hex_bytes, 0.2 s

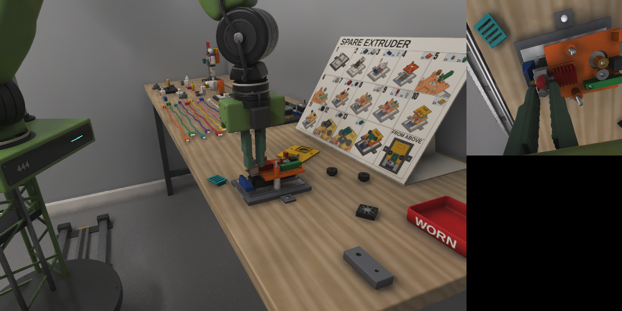R 25 260 555, 0 100 0, 94 0 34, 14. Base. Camera 317, -3 38 92, 100 7 0

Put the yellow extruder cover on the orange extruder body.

7FD7FF78A800800800DD8800800800
